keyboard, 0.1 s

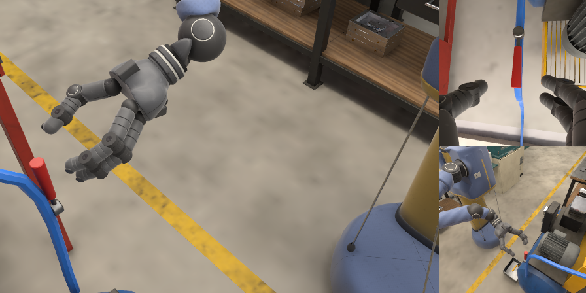R -228 532 493, -77 34 -54, 58 -1 -82, 83, tips 0 -51 177, 15 54 179, -15 55 179. Camera 1649, 0 74 67, 100 0 0

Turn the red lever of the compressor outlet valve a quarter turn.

> d13 r6 w9 z47 thumb 0 -9 0 index 0 6 0 middle 0 6 0
